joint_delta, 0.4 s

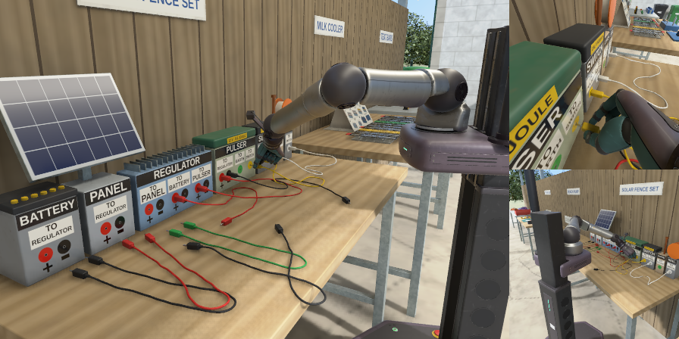R joints -40 86 -67 95 52 25 94, 600 -184 57, 52 -18 -84, -33 -94 0, 3, tips 16 34 124, 16 58 125, 7 45 63, -10 43 56, -22 41 51. Torso joints 743. Base. Camera 356 1156 425, 18 -94 -27, -98 -19 0

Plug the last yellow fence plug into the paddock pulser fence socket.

R505502498491498504501497t501508498i502492498m500499500r500499500l501499501 B500500500
